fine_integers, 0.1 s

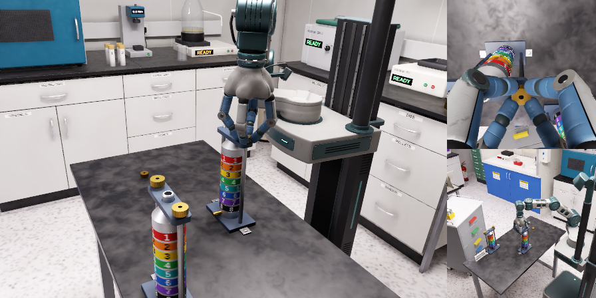R 434 312 255, 0 0 -100, 65 76 0, 18, tips 0 -19 155, 18 0 155, 0 18 155, -19 0 155. Base. Camera 801 999 573, -38 -83 -42, -92 40 4
43358,31192,25549,10887,29444,57,1850,0,-1901,15489,1847,0,15539,0,1848,15534,-1901,0,15502,0,0,0

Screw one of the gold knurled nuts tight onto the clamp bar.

43402,31116,25683,15140,27535,-17,393,0,141,14341,-1410,0,13314,0,-1387,13382,1308,0,13373,17,0,-4
